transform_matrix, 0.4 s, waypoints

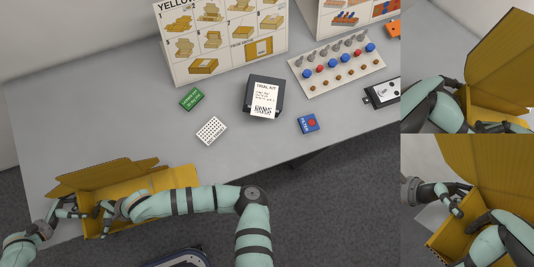R 403 66 897, -44 68 -58, 89 23 -41, 67, tips 18 -6 104, 13 69 105, 4 78 105. L 476 86 911, -10 -98 -20, -89 0 46, 50, tips 9 6 104, 19 -87 104, 5 -27 67. Base. Camera 281 -213 1932, 26 -9 -96, -34 -94 0
right matrix: 0.146 0.886 -0.441 0.403 0.692 0.227 0.685 0.066 0.707 -0.405 -0.580 0.897; gripper: 0.067; thumb: 0.018 -0.006 0.104; index: 0.013 0.069 0.105; middle: 0.004 0.078 0.105
left matrix: 0.450 -0.887 -0.099 0.476 -0.220 -0.003 -0.976 0.086 0.865 0.461 -0.197 0.911; gripper: 0.050; thumb: 0.009 0.006 0.104; index: 0.019 -0.087 0.104; middle: 0.005 -0.027 0.067
base: 0.000 0.000 0.000

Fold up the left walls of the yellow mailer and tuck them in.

right matrix: 0.066 0.870 -0.488 0.401 0.697 0.310 0.647 0.074 0.714 -0.383 -0.586 0.894; gripper: 0.068; thumb: 0.013 -0.001 0.105; index: 0.018 0.080 0.106; middle: 0.004 0.079 0.105
left matrix: 0.346 -0.935 -0.081 0.472 -0.226 0.000 -0.974 0.080 0.911 0.355 -0.211 0.906; gripper: 0.049; index: 0.018 -0.081 0.105; middle: 0.005 -0.031 0.078
